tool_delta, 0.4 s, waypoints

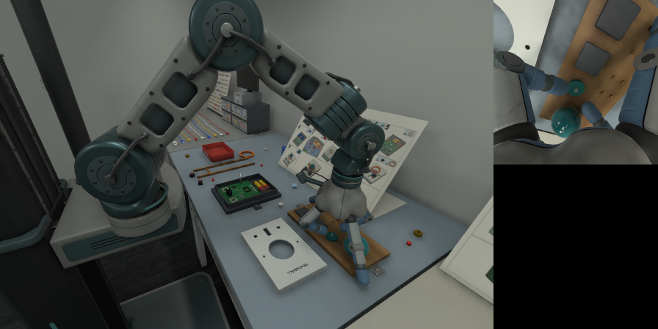R 200 404 409, -1 100 5, 99 0 14, 33, tips 0 -26 127, 124 0 139, 0 26 127, -124 0 139. Base. Camera 1224, -1 45 90, 100 2 0

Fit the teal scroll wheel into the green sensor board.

R501499517500500500499t500500500i500500500m500500500r500500499 B500500500
